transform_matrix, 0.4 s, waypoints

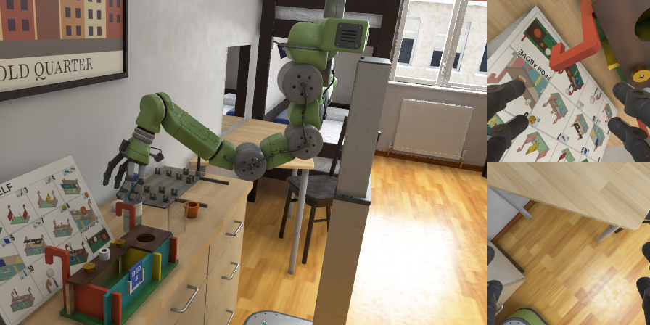R 161 -722 225, 34 -28 -90, -71 -71 -5, 126, tips 18 -74 147, 18 74 147, -18 74 147, -18 -74 147. L 516 422 209, 26 36 -90, -82 57 -1, 77, tips 19 46 146, 18 -47 147, -18 -46 147, -18 47 147. Base. Camera -92 1393 686, 24 -92 -32, -96 -28 9
right matrix: 0.620 -0.706 0.342 0.161 -0.651 -0.706 -0.279 -0.722 0.439 -0.050 -0.897 0.225; gripper: 0.126; thumb: 0.018 -0.074 0.147; index: 0.018 0.074 0.147; middle: -0.018 0.074 0.147; ring: -0.018 -0.074 0.147
left matrix: -0.511 -0.818 0.263 0.516 -0.737 0.575 0.355 0.422 -0.441 -0.012 -0.897 0.209; gripper: 0.077; thumb: 0.019 0.046 0.146; index: 0.018 -0.047 0.147; middle: -0.018 -0.046 0.147; ring: -0.018 0.047 0.147
base: 0.000 0.000 0.000

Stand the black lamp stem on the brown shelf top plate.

right matrix: 0.620 -0.706 0.343 0.161 -0.650 -0.706 -0.280 -0.722 0.440 -0.049 -0.897 0.225
left matrix: -0.110 -0.931 0.347 0.526 -0.911 0.234 0.339 0.377 -0.397 -0.278 -0.874 0.214; thumb: 0.019 0.047 0.146; middle: -0.018 -0.047 0.147
